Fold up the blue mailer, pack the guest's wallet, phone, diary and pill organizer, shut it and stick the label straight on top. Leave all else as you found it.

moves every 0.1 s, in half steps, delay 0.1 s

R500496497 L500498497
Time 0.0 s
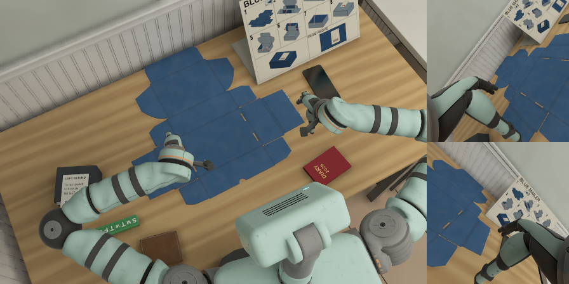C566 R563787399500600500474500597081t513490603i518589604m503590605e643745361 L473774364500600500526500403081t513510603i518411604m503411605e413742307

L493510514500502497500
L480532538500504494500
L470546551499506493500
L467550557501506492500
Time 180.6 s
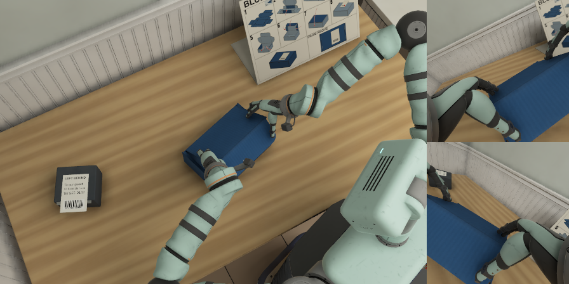C566 R531792395478594474430503572081t513493604i518586605m503587605e615709413 L500792365527594522570497429081t513508604i518414605m503413605e470759273

hold
R503508497513500512500t500506500i500494500m500498500 L503508497513500512500t500493500i500506500m500501500
R503514497524500525500t500512500i500488500 L504514499525500523500t500488500i500511500m500499500
R500512500523498527500t500510500i500488500m500500501 L503512500526500525500t500488500i500512500m500499500
R498510504522498526500t500504501i500499501m500495501 L500510503525500523500t500496501i500501501m500502500
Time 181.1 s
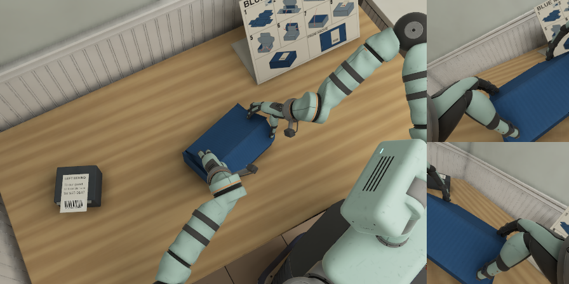C566 R531794395469594483431490571073t513498605i518580605m503586605e616714416 L500793365518593531570510429073t513503605i518420606m503414605e470764271

R497510503521500524500i500501501m500496500 L498510504525500521500i499499501m500504500
R498510501519500526500t499506500i500496500m500491500e500564521 L498510501524500519500t500494500i499504500m500509500e508526488
R498508501515500521500t500507500e507562520 L498508501521500516500e511538482
R501508502513498518500e506556513 L501506502517502514500
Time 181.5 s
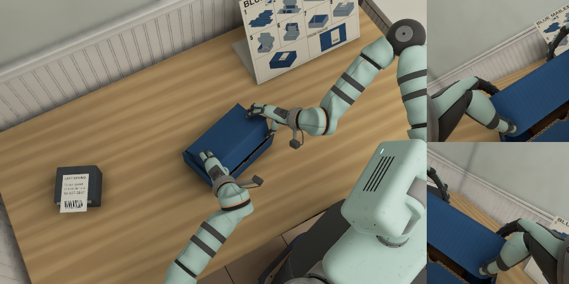C566 R530796396452588497434466567065t513502605i518577606m503581605e616726420 L499796366503588548566534433066t513498605i517423606m503418605e472771267

R503510497511498517500t500504500i500497500m500497500e508558512 L505510496516502513500t500496500i500503500m500503500
R508514494511498517500t500504500i500496500m500496500e509564511 L508514494516502510500t500495500i500504500m500504500
R508520494511498517500e515572511 L506518492518502511500i500505500
R508522494511498517500i500496500m500496500e514572507 L506520492518502511500
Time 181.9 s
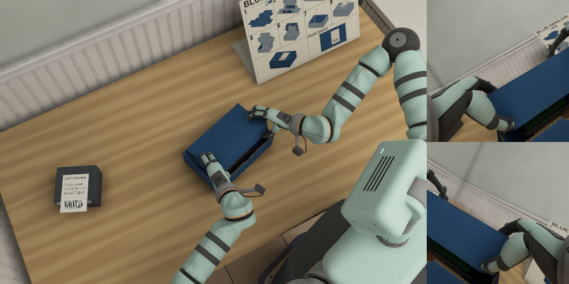C566 R529798397443582504438454563056t513507605i518574605m503577605e618738423 L499798366497582557562546437056t514493605i517426606m503422605e475779263

R506512495508498512500t500503500i500496500e511546504 L506512495511502507500t499496500i500505500m500504500
Ri500496500m500496500e503518500 L503504497t499495500i500505500
R502500499t500503500i500496500 Lt500495500
Rt500504499 L502498499m500504500
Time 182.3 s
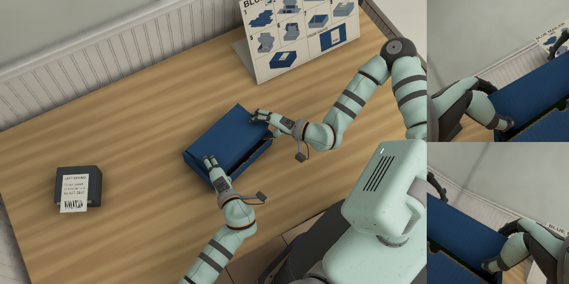C566 R530801396435576508442444559053t513508605i518572605m503575605e620748424 L500801366493576565558556441052t513491605i517428606m503425606e476783260

Rt500504499i500496500m500496499
Ri500495500m500495500 Lt500495499m500504499
Rt500504500m500494500 Lt500497499
Rt500505500i499495500 Lt500499500i500503500m500502500
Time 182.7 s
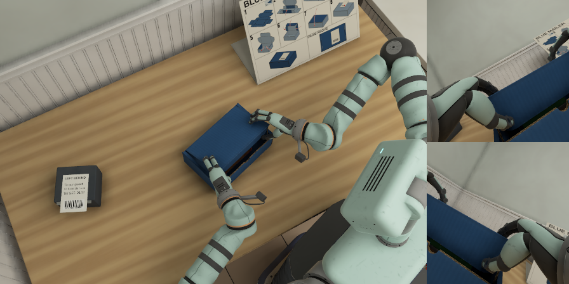C566 R530801396435576508442444559049t513510604i518570605m503574605e620748424 L499801366493576565558556441049t513489605i517429606m503426606e476783260

Lt500501500i500501500
R503496497497502497500t500503500i500497500m500497500 L503496497497498500500m500501500
R505494493491504486500t500501500i500499500m500499500e503494500 L505494496487498490500t500499500
R507494489484502475500t500499500i501501500m500501500e503480500 L508492494475498482500t500500499i500499500m500499500
